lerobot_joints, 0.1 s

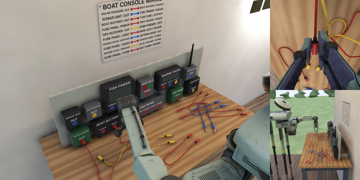R joints -93 104 78 112 -119 -89 72, 594 199 112, 3 -22 -98, 100 -5 4, 11. Torso joints 611. Base. Camera 52 596 853, 67 -48 -56, -58 -82 1
{"j1.pos": -93.3, "j2.pos": 104.2, "j3.pos": 77.7, "j4.pos": 111.8, "j5.pos": -118.8, "j6.pos": -89.5, "j7.pos": 71.7, "grip.pos": 10, "t1.pos": 610.8, "forward.pos": 0.0, "left.pos": 0.0, "turn_left.pos": 0.0}

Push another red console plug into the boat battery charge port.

{"j1.pos": -93.1, "j2.pos": 107.1, "j3.pos": 80.3, "j4.pos": 109.6, "j5.pos": -117.9, "j6.pos": -83.7, "j7.pos": 54.4, "grip.pos": 0, "t1.pos": 611.1, "forward.pos": -0.1, "left.pos": 0.0, "turn_left.pos": 0.0}
